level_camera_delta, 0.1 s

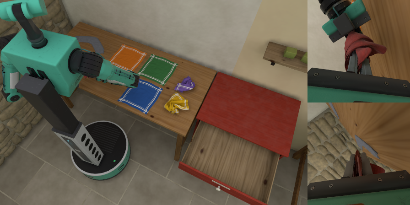R -582 1499 1244, -71 32 62, -5 87 -50, 13. L -609 1463 1196, 71 36 61, -49 87 5, 6. Base. Camera 2385, -3 85 52, 100 4 0

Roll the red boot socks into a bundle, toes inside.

R501500500500500500497 L497498497508504507501 B500500500
